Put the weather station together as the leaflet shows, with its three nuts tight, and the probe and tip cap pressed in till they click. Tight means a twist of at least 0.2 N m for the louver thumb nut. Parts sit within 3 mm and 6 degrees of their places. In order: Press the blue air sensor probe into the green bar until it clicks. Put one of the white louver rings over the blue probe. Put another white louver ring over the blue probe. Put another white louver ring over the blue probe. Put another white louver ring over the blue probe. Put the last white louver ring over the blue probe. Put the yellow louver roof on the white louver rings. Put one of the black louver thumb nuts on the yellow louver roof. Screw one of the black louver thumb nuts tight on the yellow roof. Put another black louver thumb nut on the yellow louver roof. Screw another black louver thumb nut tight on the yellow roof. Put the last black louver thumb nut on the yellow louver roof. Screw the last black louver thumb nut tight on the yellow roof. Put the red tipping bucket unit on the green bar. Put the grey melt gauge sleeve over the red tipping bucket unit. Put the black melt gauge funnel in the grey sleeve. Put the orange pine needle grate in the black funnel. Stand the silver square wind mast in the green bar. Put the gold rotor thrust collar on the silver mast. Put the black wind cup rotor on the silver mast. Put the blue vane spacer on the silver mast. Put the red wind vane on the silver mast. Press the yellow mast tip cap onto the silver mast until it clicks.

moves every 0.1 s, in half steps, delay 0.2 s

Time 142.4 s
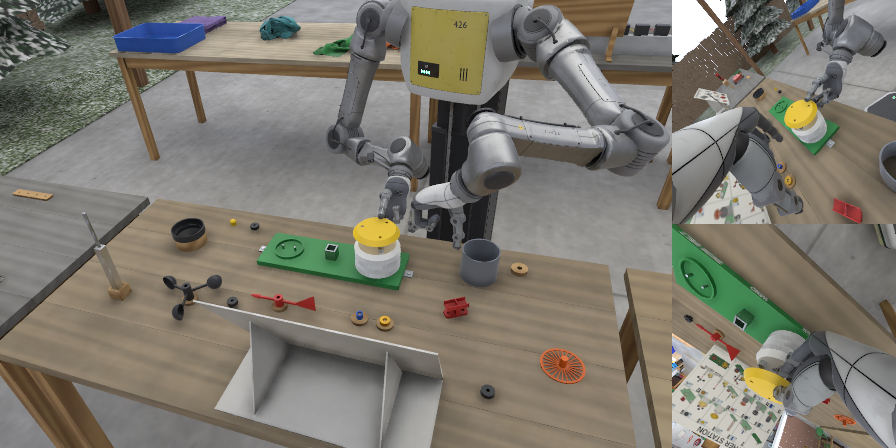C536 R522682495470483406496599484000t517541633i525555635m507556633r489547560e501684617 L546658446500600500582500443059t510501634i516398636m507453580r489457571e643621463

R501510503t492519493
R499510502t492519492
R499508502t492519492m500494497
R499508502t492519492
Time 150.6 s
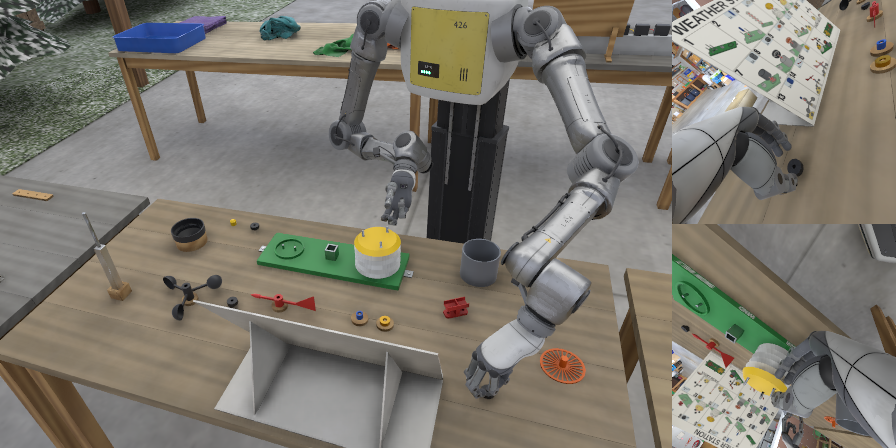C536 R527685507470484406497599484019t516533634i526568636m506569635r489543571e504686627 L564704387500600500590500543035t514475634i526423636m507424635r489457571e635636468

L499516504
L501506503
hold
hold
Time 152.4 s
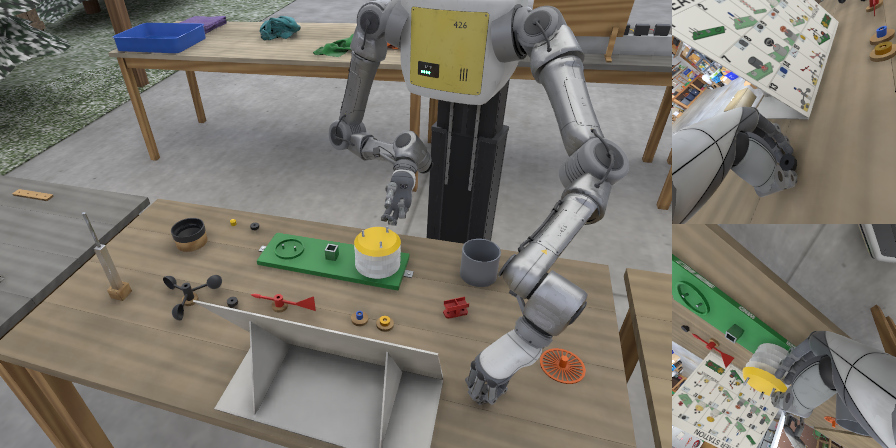C536 R527685507470484406497599484019t516533634i526568636m506569635r489543571e504686627 L564710387500600500590500543020t515470634i526433635m507436635r489457571e632638469

Lt500495499m500502500r500500497
Lt500494499r500500497
Lt500494499r500499497
R499496502 L499494504t500494499i500505499e499490497
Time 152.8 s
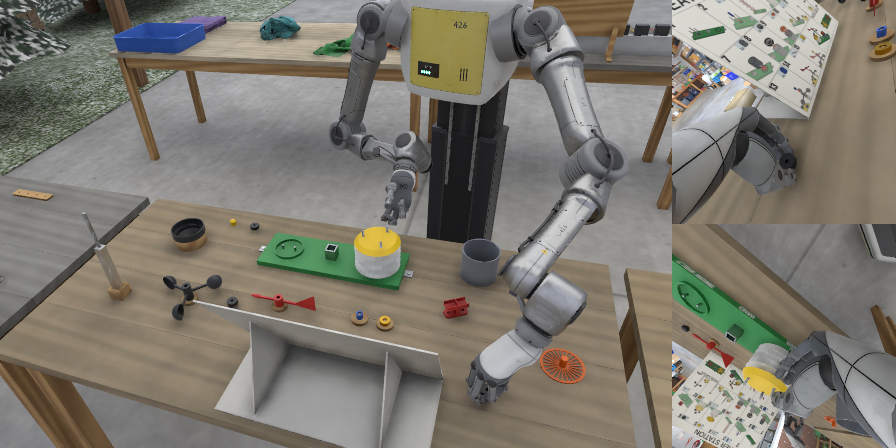C536 R527685507470484406497599484019t516533634i526568636m506569635r489543571e504686627 L564710387500600500590500543019t515468634i526433636m507434635r489456567e632638469

R495486503 L499480504m500502499r500499498e504486493
R486474504 L498464508500498500500t500493498i499505499r500499498e516490497
R461468504 L487450527500494500500t500493498
R435470506e455484509 L475442551500490500500t501493498r500499499
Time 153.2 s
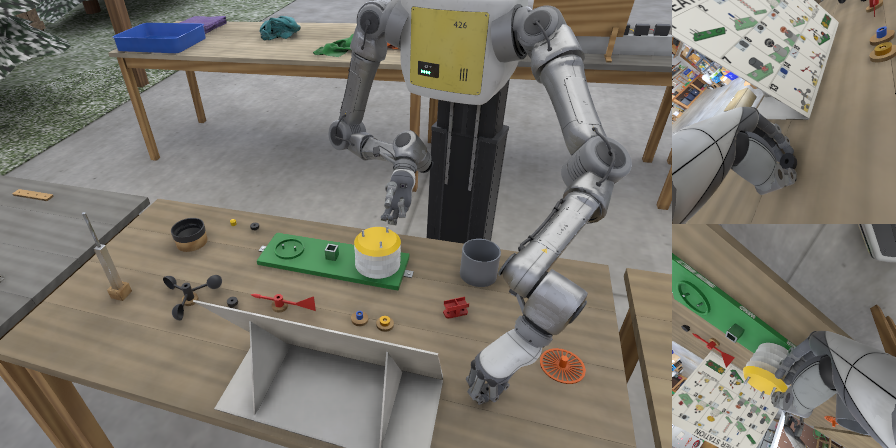C536 R527684507470484406497599484019t516533634i526568636m506569635r489543571e503685627 L564708387500600500590500543018t515468634i526433636m507434635r489455564e633637468

R413478508e439476520 L461444574500488500500t501492498i499506498r500499499
R401488508e429468525 L453450588500488500500t501492498r500499498
R394494508e426462528 L448458595500486500500t501492498
R394498508e429458530 L448466597501486503500t501492498
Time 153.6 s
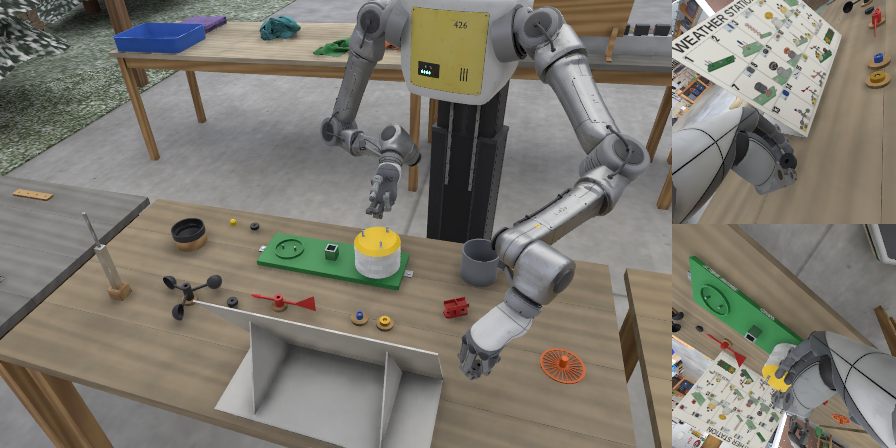C536 R515679508470484406497599484019t516533634i526568636m506569635r489543571e495682629 L559698396500600499587500549018t516468634i526433636m507435635r489454562e643637470

R394498508e433454531 L448468597501486503500t501492498
R394498508e438452530 L448468597500488500500
R396498508e440452529 L447468598500488500500
R396500508e445452526 L448468597502486501500
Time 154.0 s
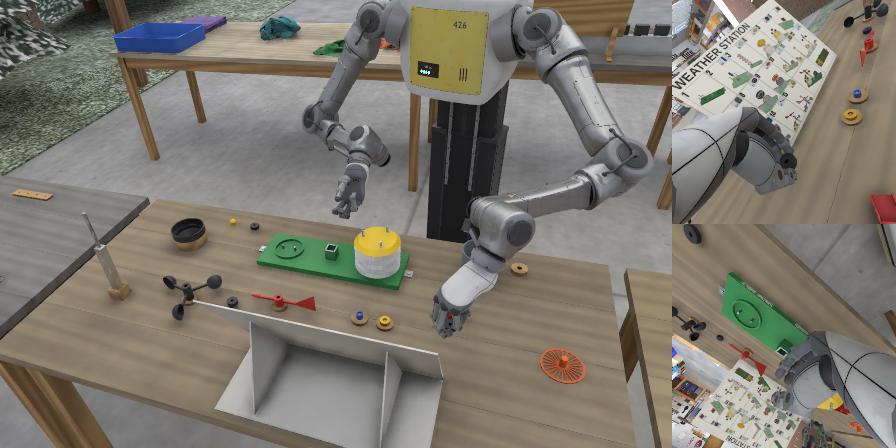C536 R492678509470484406497599484019t516533634i526568636m506569635r489543571e480674636 L549690415499600499582501558018t516468634i526433636m507435635r489454561e647642473

R401500508e453454523 L448470597502486501500
R410502506 L448470597500488500500
R425506505 L449470599501488498500
R441510506 L450468597501486498500
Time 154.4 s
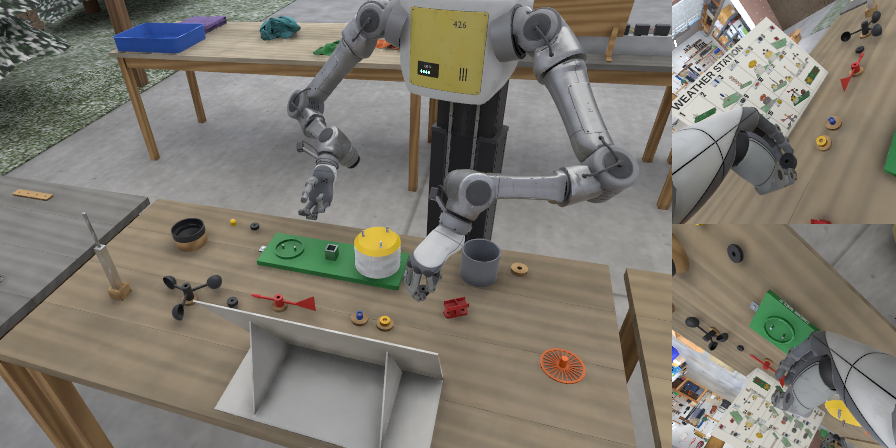C536 R470678510470484406497599484019t516533634i526568636m506569635r489543571e468664642 L538683435499600499576502565018t516468634i526433636m507435635r489454561e642648476

R463514505 L448468597500486500500
R482514503 L448468597500486500500
R495508503 L448472597503488499500
L448474595501488498500
